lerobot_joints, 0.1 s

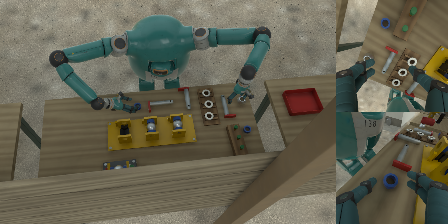R joints 83 98 -90 124 151 -51 -24, 300 -190 60, -26 77 -58, 89 43 17, 66, tips 0 -42 145, 12 41 147, -12 41 146. L joints 111 100 -77 110 -70 95 -30, 416 375 202, -1 -1 -100, 40 -92 0, 73, tips 0 46 145, 12 -45 147, -12 -45 147. Torso joints 440. Base. Camera 1209 -130 1558, -48 8 -87, 12 99 2
{"right_j1.pos": 83.4, "right_j2.pos": 97.5, "right_j3.pos": -90.2, "right_j4.pos": 124.3, "right_j5.pos": 151.0, "right_j6.pos": -51.4, "right_j7.pos": -24.4, "right_grip.pos": 52, "right_thumb_x.pos": 0.0, "right_thumb_y.pos": -41.9, "right_thumb_z.pos": 145.0, "right_index_x.pos": 11.5, "right_index_y.pos": 41.0, "right_index_z.pos": 146.5, "right_middle_x.pos": -11.5, "right_middle_y.pos": 41.3, "right_middle_z.pos": 146.4, "left_j1.pos": 110.8, "left_j2.pos": 99.8, "left_j3.pos": -77.4, "left_j4.pos": 109.9, "left_j5.pos": -69.8, "left_j6.pos": 95.4, "left_j7.pos": -30.2, "left_grip.pos": 58, "left_thumb_x.pos": 0.0, "left_thumb_y.pos": 45.7, "left_thumb_z.pos": 145.0, "left_index_x.pos": 11.5, "left_index_y.pos": -44.8, "left_index_z.pos": 146.6, "left_middle_x.pos": -11.5, "left_middle_y.pos": -44.8, "left_middle_z.pos": 146.7, "t1.pos": 439.5, "forward.pos": 0.0, "left.pos": 0.0, "turn_left.pos": 0.0}

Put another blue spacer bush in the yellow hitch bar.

{"right_j1.pos": 81.8, "right_j2.pos": 95.0, "right_j3.pos": -90.8, "right_j4.pos": 124.7, "right_j5.pos": 149.5, "right_j6.pos": -48.0, "right_j7.pos": -24.3, "right_grip.pos": 52, "right_thumb_x.pos": 0.0, "right_thumb_y.pos": -42.1, "right_thumb_z.pos": 145.0, "right_index_x.pos": 11.5, "right_index_y.pos": 41.5, "right_index_z.pos": 146.5, "right_middle_x.pos": -11.5, "right_middle_y.pos": 41.5, "right_middle_z.pos": 146.2, "left_j1.pos": 110.9, "left_j2.pos": 99.7, "left_j3.pos": -77.4, "left_j4.pos": 110.0, "left_j5.pos": -69.8, "left_j6.pos": 95.4, "left_j7.pos": -30.3, "left_grip.pos": 59, "left_thumb_x.pos": 0.0, "left_thumb_y.pos": 46.4, "left_thumb_z.pos": 145.0, "left_index_x.pos": 11.5, "left_index_y.pos": -45.1, "left_index_z.pos": 146.6, "left_middle_x.pos": -11.5, "left_middle_y.pos": -45.7, "left_middle_z.pos": 146.7, "t1.pos": 439.5, "forward.pos": -0.1, "left.pos": 0.1, "turn_left.pos": 0.0}
